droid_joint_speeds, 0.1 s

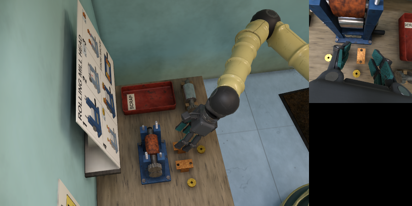R joints 147 89 49 128 -105 -85 -109, 602 -504 103, 48 -16 -86, -51 -85 -12, 62. Torso joints 415. Camera 898 -49 1143, -22 -51 -84, -89 45 -4

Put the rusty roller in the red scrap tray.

[0.09, -0.17, 0.09, -0.13, 0.23, -0.08, 1.20, 0.45, 0.001]
